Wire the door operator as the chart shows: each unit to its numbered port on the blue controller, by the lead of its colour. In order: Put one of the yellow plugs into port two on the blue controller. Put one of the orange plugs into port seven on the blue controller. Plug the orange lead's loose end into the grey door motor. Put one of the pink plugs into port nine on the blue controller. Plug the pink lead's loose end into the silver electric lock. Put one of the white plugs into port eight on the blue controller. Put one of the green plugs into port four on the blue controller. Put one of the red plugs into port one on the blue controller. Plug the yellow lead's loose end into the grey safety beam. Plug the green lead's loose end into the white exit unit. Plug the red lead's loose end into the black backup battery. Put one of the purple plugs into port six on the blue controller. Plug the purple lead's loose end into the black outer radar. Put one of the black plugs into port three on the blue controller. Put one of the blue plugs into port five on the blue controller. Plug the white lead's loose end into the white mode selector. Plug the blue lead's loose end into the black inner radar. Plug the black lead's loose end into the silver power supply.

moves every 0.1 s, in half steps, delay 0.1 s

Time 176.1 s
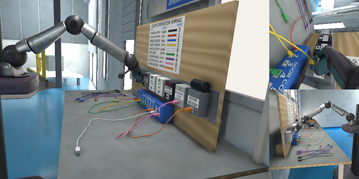C512 R517555570565572523469498595002t518534624i517558625m507545563r490543556l478542551e420473517

hold
R503498496
R488498495e492484486
R488498495
R491498496
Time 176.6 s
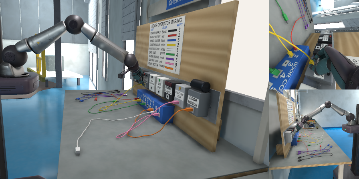C512 R516555570566572523469498595002t517534624i516558625m507545563r490543556l478542551e419471515

hold
hold
hold
Rt502518493i503481492
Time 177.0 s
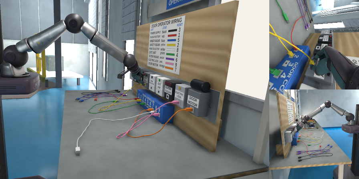C512 R516555570566571523470498595002t516534624i516558625m507545563r490543556l478542551e419471515

Rt501500500i500499500
Rt500498500i500502500
Rt500496500i500504500
Rt500492500i500508499m500500502r500499502l500499501
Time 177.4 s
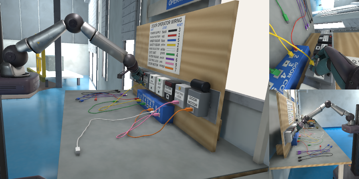C512 R516555570566571523470498595007t515531624i516562626m507545563r490543556l478542551e419471515

Ri500508499m500497504r500497503l500498505
Rt500496501i500505500m499500505r500498506l500499504
Rm499500506r500499504l501498504
R482490501m500500506l501499504
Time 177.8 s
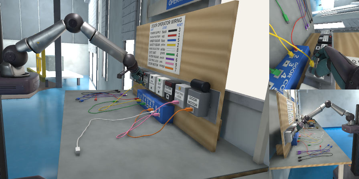C512 R515555570566571522470498595017t515525625i516569625m506544568r490540561l478540555e418471515

R458474503m500500502r500500502l501499504
R423466510499500498500m500500502r500500502
R392472523i499499500m500500502r500500502
R369494536501500497500m500500502r500500502
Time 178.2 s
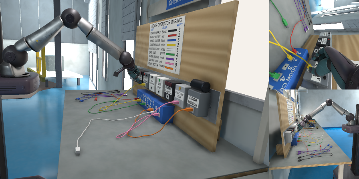C512 R506551571567571522470498595016t515525625i515569626m506543572r490540564l479539559e412462514

R358520542500502496500m500500502r500500502
R359546543r500500502e471468473
R364568543
R374584540499500498500
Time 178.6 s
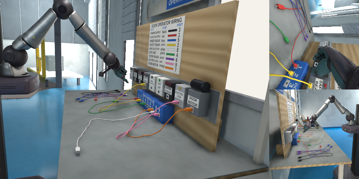C512 R483556579569569522471499596016t515525625i515568626m506543574r490540566l479539559e406455510

R384596539499500498500
R402598534498500496500
R423594526
R450572514
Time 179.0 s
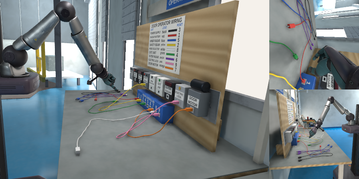C512 R466572585570569521471500596016t515525625i515568626m506543574r490540566l479539559e410459513

R473542506
hold
hold
hold
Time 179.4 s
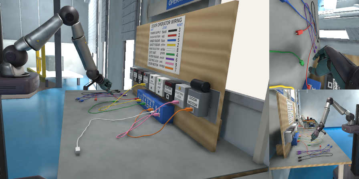C512 R463578586570568521471500596016t515525625i515568626m506543574r490540566l479539559e412462517

hold
R514526504500502500500
R525552509
R531570510
R525566509
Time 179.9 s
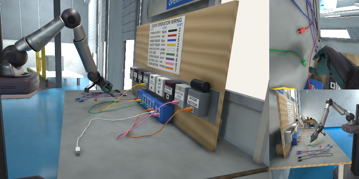C512 R466584587570569520472500596016t515525625i515568626m506543574r490540566l479539559e416468519

R515550503
R507534501
R502520499
hold
